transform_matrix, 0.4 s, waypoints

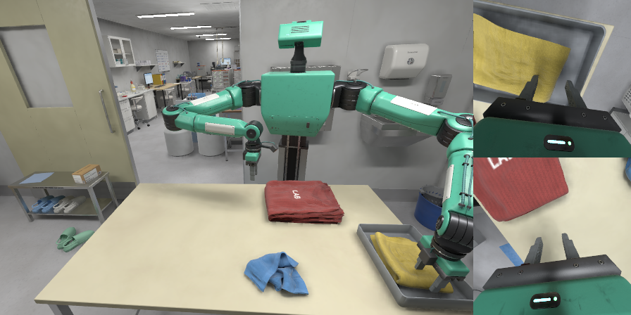R 384 -136 200, 0 1 -100, 100 4 0, 41. L 616 459 58, -10 -2 -99, 97 24 -10, 57. Base. Camera 1206 69 679, -86 -30 -42, -31 95 -4
right matrix: -0.039 0.999 -0.001 0.384 0.999 0.039 0.005 -0.136 0.005 -0.001 -1.000 0.200; gripper: 0.041
left matrix: -0.239 0.966 -0.099 0.616 0.971 0.238 -0.022 0.459 0.002 -0.101 -0.995 0.058; gripper: 0.057
base: 0.000 0.000 0.000

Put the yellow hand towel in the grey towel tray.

right matrix: -0.039 0.999 0.000 0.384 0.999 0.039 0.006 -0.136 0.006 0.000 -1.000 0.200
left matrix: -0.233 0.972 -0.024 0.570 0.973 0.233 -0.004 0.460 0.002 -0.025 -1.000 0.098; gripper: 0.063
